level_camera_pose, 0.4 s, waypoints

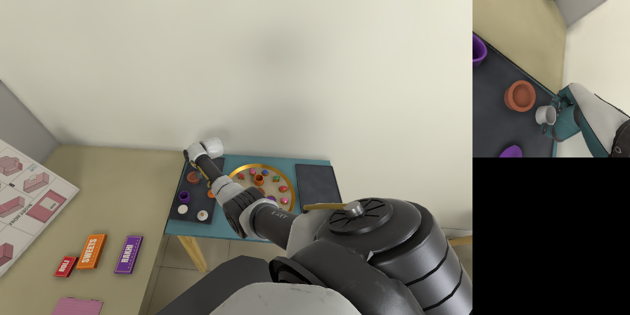R -169 735 582, 12 94 32, -94 0 33, 21, tips 15 21 124, 16 70 125, 7 44 72, -10 40 63, -21 39 58. Base. Head -36 50. Camera 1547, 0 77 64, 100 0 0
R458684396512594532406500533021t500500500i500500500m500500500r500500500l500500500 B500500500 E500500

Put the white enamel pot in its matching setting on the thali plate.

R461678393511594531406500533006t501515497i501486497m500500495r500500497l501501497 B500501500 E502500
